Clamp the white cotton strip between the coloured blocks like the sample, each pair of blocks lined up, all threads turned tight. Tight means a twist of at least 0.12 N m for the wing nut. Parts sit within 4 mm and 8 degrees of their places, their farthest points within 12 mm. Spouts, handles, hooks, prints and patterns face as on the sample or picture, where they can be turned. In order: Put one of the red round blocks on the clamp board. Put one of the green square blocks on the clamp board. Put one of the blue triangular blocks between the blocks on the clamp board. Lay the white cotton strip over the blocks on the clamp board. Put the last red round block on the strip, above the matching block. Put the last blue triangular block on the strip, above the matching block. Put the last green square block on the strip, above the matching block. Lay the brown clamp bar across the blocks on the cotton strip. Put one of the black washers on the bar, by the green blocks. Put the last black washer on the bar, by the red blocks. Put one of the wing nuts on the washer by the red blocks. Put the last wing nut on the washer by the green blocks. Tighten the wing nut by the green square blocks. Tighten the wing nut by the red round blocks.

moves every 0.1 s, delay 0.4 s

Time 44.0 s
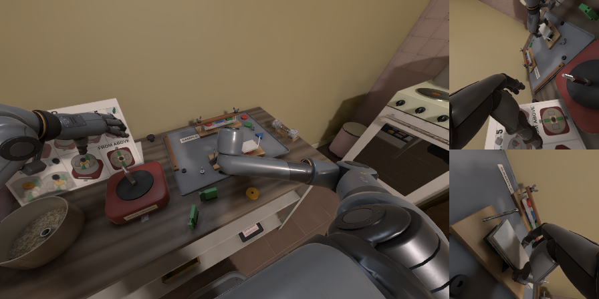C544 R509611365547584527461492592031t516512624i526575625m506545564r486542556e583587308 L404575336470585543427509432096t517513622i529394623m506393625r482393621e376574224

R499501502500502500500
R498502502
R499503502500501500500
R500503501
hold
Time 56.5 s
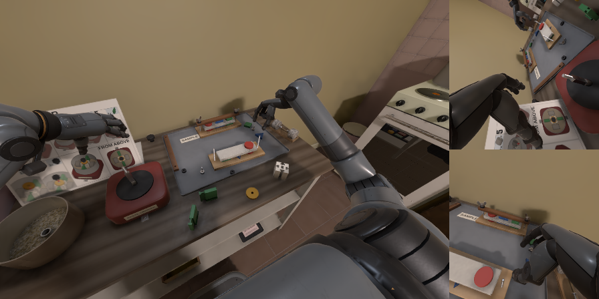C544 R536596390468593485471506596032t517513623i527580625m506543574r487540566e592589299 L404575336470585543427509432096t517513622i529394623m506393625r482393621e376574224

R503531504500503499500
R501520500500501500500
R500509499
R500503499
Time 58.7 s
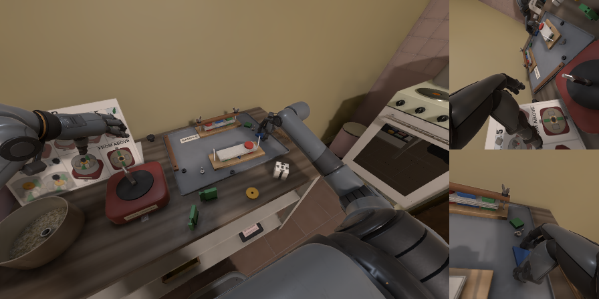C544 R543621399468595494495505600026t517517623i526575625m506543574r487540566e590596294 L404575336470585543427509432096t517513622i529394623m506393625r482393621e376574224

Rm500500498r500500498
R500495500t501504499m500500497r500500497
R500487500t500505499
R500475500m500500498r500501498
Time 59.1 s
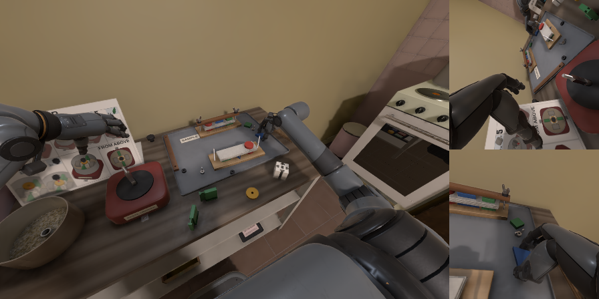C544 R543621399468595494495505600024t516518624i526572625m506543574r487540566e589596294 L404575336470585543427509432096t517513622i529394623m506393625r482393621e376574224

R500463499t500503500
R497456496
R492453491500499500500
R482462482500497500500e505489504
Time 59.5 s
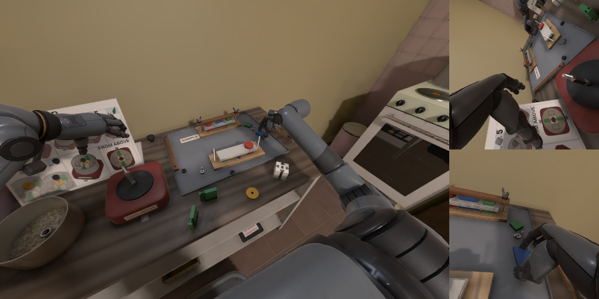C544 R543617399468595494495505600022t517519623i526572625m506543571r487540564e590595295 L404575336470585543427509432096t517513622i529394623m506393625r482393621e376574224

R472476471500495500500
R466492463499493500500
R464504462499493500500
R464512463500494500500
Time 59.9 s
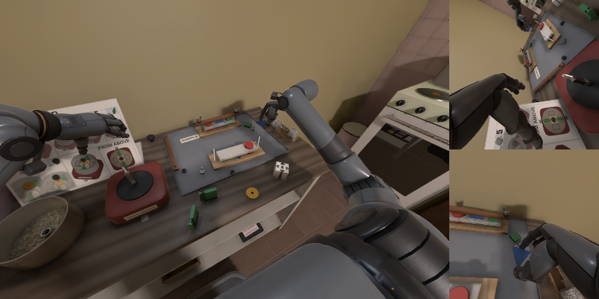C544 R540598396468595494494504600023t516518623i526572625m506543571r487541563e591590299 L404575336470585543427509432096t517513622i529394623m506393625r482393621e376574224

R465517463500494501500
R468520466499494501500
R473522471499495500500
R481522480500496500500
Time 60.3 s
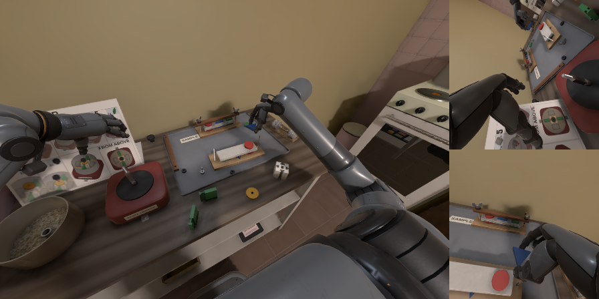C544 R526596380469595491485505599023t516518623i526572625m506543571r487541563e592591296 L404575336470585543427509432096t517513622i529394623m506393625r482393621e376574224

R491518491500498500500
R497512497
hold
R500501500
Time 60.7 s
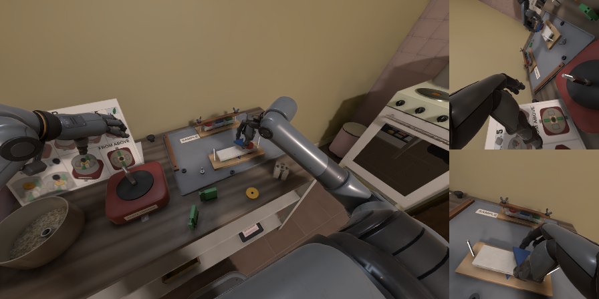C544 R513605366470595488477505597023t516518623i526572625m506543571r487541563e592597290 L404575336470585543427509432096t517513622i529394623m506393625r482393621e376574224

hold
hold
R500501501499500500500
R500502501498501499500
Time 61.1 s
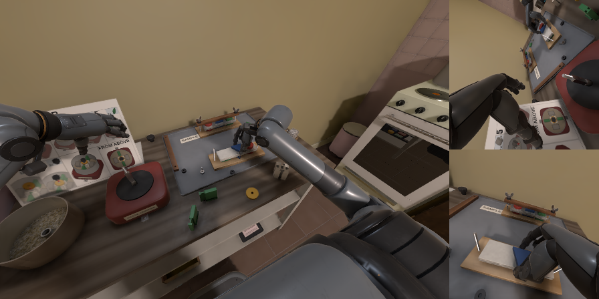C544 R511609364470595488476505597023t516518623i526572625m506543571r487541563e592598288 L404575336470585543427509432096t517513622i529394623m506393625r482393621e376574224

R500502500
R500503500
R500503500
hold
hold
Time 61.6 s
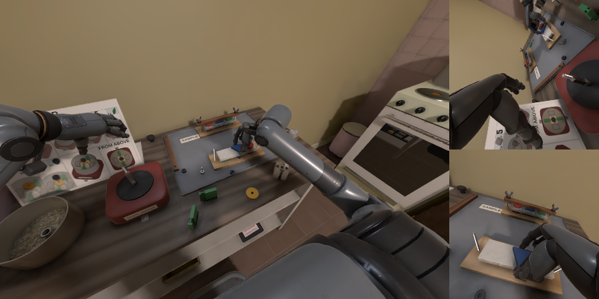C544 R511610365471595486477507597023t516518623i526572625m506543571r487541563e591598289 L404575336470585543427509432096t517513622i529394623m506393625r482393621e376574224

hold
Rt501502500i500498500
Rt500501500i500500501
Rt500499500i500501500
Rt500498500i500502500
R500501500t500497500i500503499
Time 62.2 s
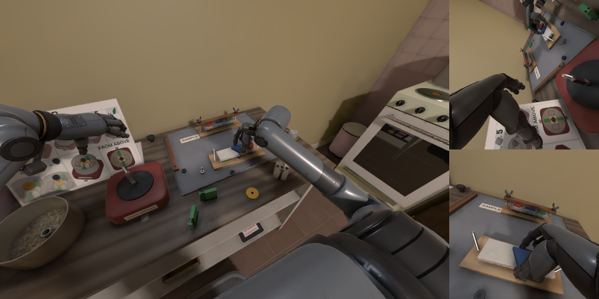C544 R511610365471595486477507597023t516518623i526572625m506543571r487541563e591599288 L404575336470585543427509432096t517513622i529394623m506393625r482393621e376574224

Rt500497500i500503500
Ri500504500
Ri500504500
hold
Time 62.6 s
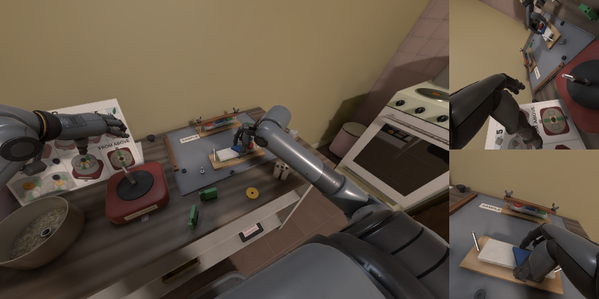C544 R511610365471595486477507597024t516517624i526573625m506543571r487541563e591599289 L404575336470585543427509432096t517513622i529394623m506393625r482393621e376574224

Ri500502500
R500496500
R500488500
R503482508500503500500m500500501r500500501
